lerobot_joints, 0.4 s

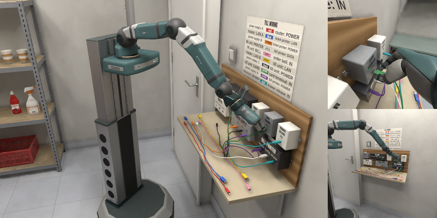R joints 4 73 67 -10 52, 829 -22 1083, 41 44 -80, 73 -68 0, 6, tips 13 31 125, 15 60 126, 7 44 69. Torso joints 936. Base. Camera 1099 -1095 1664, -54 73 -41, 81 58 -3
{"j1.pos": 4.3, "j2.pos": 72.7, "j3.pos": 66.7, "j4.pos": -10.0, "j5.pos": 51.6, "grip.pos": 6, "thumb_x.pos": 13.2, "thumb_y.pos": 31.1, "thumb_z.pos": 124.6, "index_x.pos": 15.5, "index_y.pos": 59.9, "index_z.pos": 126.2, "middle_x.pos": 6.6, "middle_y.pos": 43.6, "middle_z.pos": 69.4, "t1.pos": 936.2, "forward.pos": 0.0, "left.pos": 0.0, "turn_left.pos": 0.0}

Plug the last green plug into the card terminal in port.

{"j1.pos": 4.2, "j2.pos": 72.6, "j3.pos": 67.1, "j4.pos": -10.2, "j5.pos": 51.7, "grip.pos": 6, "thumb_x.pos": 13.4, "thumb_y.pos": 30.6, "thumb_z.pos": 124.4, "index_x.pos": 15.6, "index_y.pos": 59.9, "index_z.pos": 125.9, "middle_x.pos": 6.6, "middle_y.pos": 43.5, "middle_z.pos": 69.5, "t1.pos": 936.2, "forward.pos": 0.0, "left.pos": 0.0, "turn_left.pos": 0.0}
